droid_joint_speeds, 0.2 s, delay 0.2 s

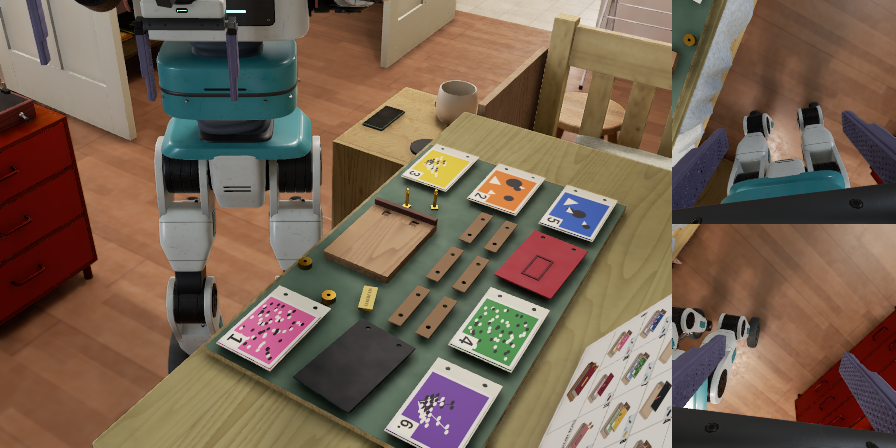R joints 28 118 3 127 -50 99 -146, 250 -362 322, 0 0 -100, 0 -100 0, 128. L joints 111 7 -80 105 -66 96 -80, 303 -35 279, 0 0 -100, 0 -100 0, 128. Torso joints 378. Base. Camera 1476 166 844, -81 3 -58, 3 100 1

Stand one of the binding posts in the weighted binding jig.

[0.03, 0.00, -0.01, 0.01, 0.00, 0.01, 0.00, 0.00, 0.01, 0.00, 0.00, 0.01, 0.00, 0.00, 0.01, 0.00, 0.000, 0.273, 0.000, 0.00]
